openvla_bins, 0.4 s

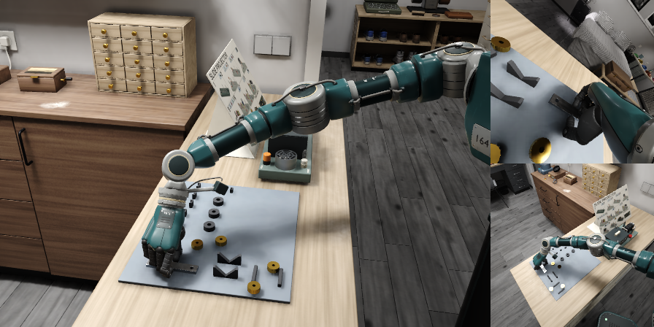R -159 229 1001, -4 88 48, -20 47 -86, 11, tips 18 29 106, 18 65 107, 6 43 74, -10 40 66, -21 39 60. Base. Camera 695, 2 -87 -49

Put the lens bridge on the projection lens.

128 128 128 128 128 128 15 128 130 128 129 126 127 128 128 127 128 128 128 128 128 128 128 128 128
